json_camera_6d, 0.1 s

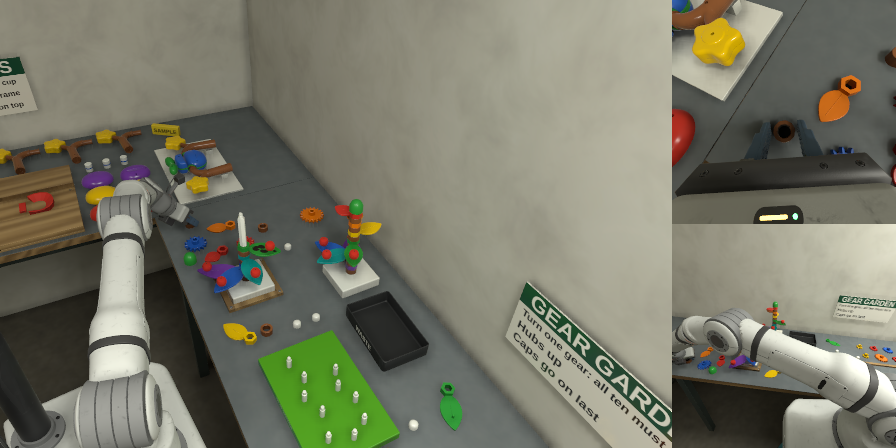R -460 -12 1609, 27 32 91, 86 35 -38, 37. Base. Camera 1037, 4 -78 -62
{"arm": {"position": [-0.460, -0.012, 1.609], "rotation": [0.438, -0.880, 0.183, 0.858, 0.349, -0.377], "gripper": 0.037}, "base": [0.000, 0.000, 0.000]}

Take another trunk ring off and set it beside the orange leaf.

{"arm": {"position": [-0.460, -0.012, 1.609], "rotation": [0.440, -0.879, 0.182, 0.857, 0.350, -0.378], "gripper": 0.046}, "base": [0.000, 0.000, 0.000]}
